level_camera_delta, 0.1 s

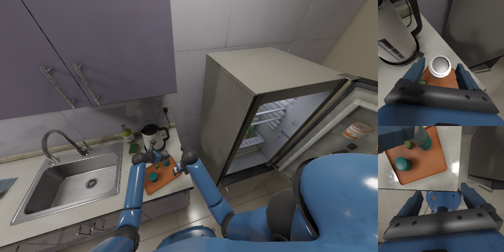R -39 738 342, -19 97 17, 89 10 45, 94. L -179 749 467, 35 71 61, 87 0 -50, 76. Base. Head -16 46. Camera 922, 0 72 70, 100 0 0

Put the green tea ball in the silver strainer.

R500500499500500500500 L479496465499502502500 B500500500
